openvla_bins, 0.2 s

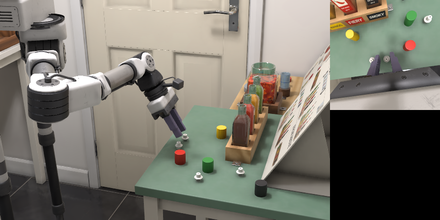R 43 60 1453, 50 84 22, -31 40 -86, 28. Base. Camera 712, -3 -91 -41

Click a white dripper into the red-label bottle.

128 138 133 128 128 128 65 128 128 128
